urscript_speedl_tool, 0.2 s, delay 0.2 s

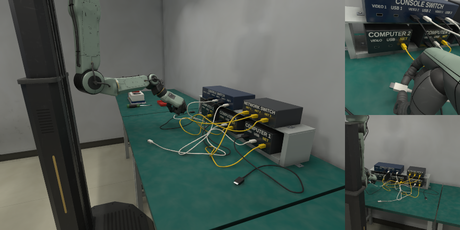R 30 349 1139, 13 91 38, 93 1 -36, 3, tips 21 40 128, 25 70 131, 8 54 75, -14 52 67. Base. Camera 1211, -1 30 95, 100 2 0

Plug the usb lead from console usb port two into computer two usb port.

speedl(in_tool([0.000, 0.000, 0.000, 0.00, 0.00, 0.00]), a=5)
rq_move(255)
set_thumb([0.000, 0.000, 0.000])
set_index([0.000, 0.000, 0.000])
set_middle([0.000, 0.000, 0.000])
set_ring([0.000, 0.000, 0.000])
set_base([0.014, 0.000, 0.00])
